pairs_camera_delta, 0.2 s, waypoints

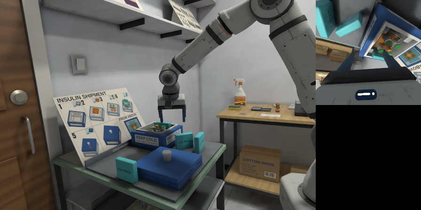R 67 64 845, 10 81 58, -99 4 11, 88. Camera 333, -7 -98 -17

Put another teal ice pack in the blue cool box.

position x=+15 y=+4 z=-27 rotation rx=-1.1 ry=-8.8 rz=-1.8 grip=+4
